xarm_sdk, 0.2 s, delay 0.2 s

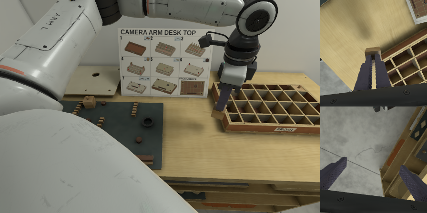R 335 -367 161, 0 0 -100, 53 85 0, 128. L 505 117 140, 11 -3 -99, 95 28 10, 8. Base. Head 41 46. Camera 131 53 466, 52 46 -72, 66 -75 0
right.set_servo_cartesian([334.9, -367.1, 161.3, 179.9, 0.1, 147.8])
right.set_gripper_position(850)
left.set_servo_cartesian([504.9, 117.2, 140.2, 174.5, 3.4, 106.2])
left.set_gripper_position(56)
base.move(0.0, 0.0, 0.0)
head.move(41.3, 46.0)

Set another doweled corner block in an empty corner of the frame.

right.set_servo_cartesian([334.8, -367.3, 161.3, 179.8, 0.1, 147.8])
left.set_servo_cartesian([562.9, 64.2, 132.0, 171.0, 8.7, 128.0])
left.set_gripper_position(0)
